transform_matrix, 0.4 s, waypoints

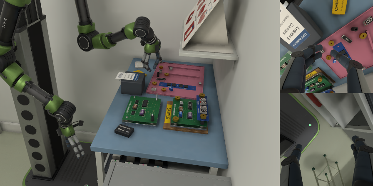R 146 -205 602, 26 -13 -96, 70 -65 28, 126, tips 0 -75 146, 12 74 147, -12 74 147. L 474 138 914, -1 -1 -100, 71 71 -1, 21, tips 0 19 145, 12 -18 147, -12 -18 147. Base. Camera 599 -1119 1503, -12 85 -51, 99 15 2
right matrix: 0.662 0.704 0.257 0.146 0.746 -0.653 -0.131 -0.205 0.076 0.278 -0.957 0.602; gripper: 0.126; thumb: 0.000 -0.075 0.146; index: 0.012 0.074 0.147; middle: -0.012 0.074 0.147
left matrix: -0.708 0.706 -0.005 0.474 0.706 0.708 -0.014 0.138 -0.006 -0.014 -1.000 0.914; gripper: 0.021; thumb: 0.000 0.019 0.145; index: 0.012 -0.018 0.147; middle: -0.012 -0.018 0.147
base: 0.000 0.000 0.000

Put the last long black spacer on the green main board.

left matrix: -0.932 0.364 -0.002 0.497 0.364 0.932 -0.005 0.242 0.000 -0.006 -1.000 0.871; thumb: 0.000 0.020 0.145; index: 0.012 -0.019 0.147; middle: -0.012 -0.018 0.146
